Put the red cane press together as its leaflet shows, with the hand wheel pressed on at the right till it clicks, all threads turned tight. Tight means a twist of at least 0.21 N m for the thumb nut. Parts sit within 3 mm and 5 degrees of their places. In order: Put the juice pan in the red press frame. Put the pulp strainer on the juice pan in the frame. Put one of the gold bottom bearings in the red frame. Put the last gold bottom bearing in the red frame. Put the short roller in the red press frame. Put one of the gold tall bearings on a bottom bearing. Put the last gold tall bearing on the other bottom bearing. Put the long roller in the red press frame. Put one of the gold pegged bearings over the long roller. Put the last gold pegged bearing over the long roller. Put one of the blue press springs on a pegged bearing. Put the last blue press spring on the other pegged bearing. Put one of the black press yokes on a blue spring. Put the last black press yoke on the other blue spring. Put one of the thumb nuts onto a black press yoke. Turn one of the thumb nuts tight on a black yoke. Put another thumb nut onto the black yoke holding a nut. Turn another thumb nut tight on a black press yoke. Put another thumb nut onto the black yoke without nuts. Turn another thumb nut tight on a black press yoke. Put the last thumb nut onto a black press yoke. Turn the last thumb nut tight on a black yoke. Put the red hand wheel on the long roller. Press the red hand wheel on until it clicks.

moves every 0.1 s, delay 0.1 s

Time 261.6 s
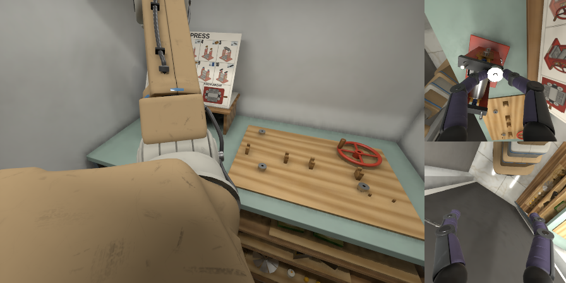C537 R589544188500600500484500599126t500426646i500574647e547478149 L464568417499600500547500588023t500521646i500481646e479496353 E580536

L500498498500556500500
L500498498500557500500
L499499498500558500500i500515495
L499499498499557500500
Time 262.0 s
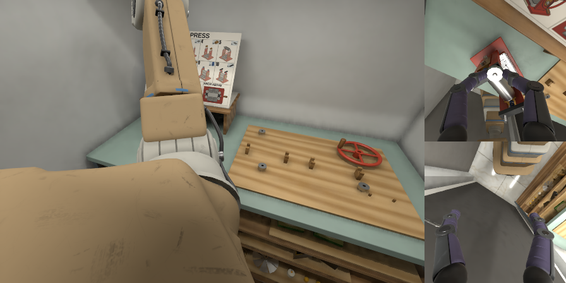C537 R589544188500600500484500599126t500426646i500574647e547478149 L464568417500600500600500509023t500520646i500480647e477500355 E580536

L499499498499557500500
L499499498500555499500t500492497i500511496
L499498498500548499500t500498499i500503499
L499499498499536500500t500502500i500499500e493509503
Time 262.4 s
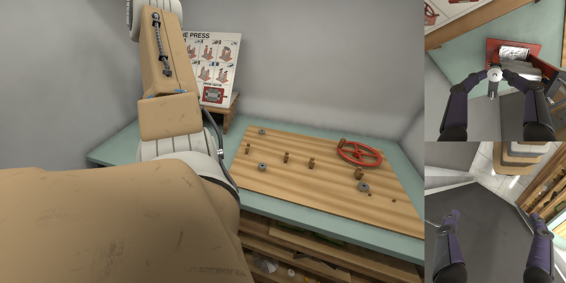C537 R589544188500600500484500599126t500426646i500574647e547478149 L464568417500600500573501432023t500520646i500480647e473506358 E580536

L499499498499501500500t500504500i500497500
L500498498500468499500t500505500i500495500
L500498498501450499500t500505500i500495500
L499498499500444500500t500503500i500497500
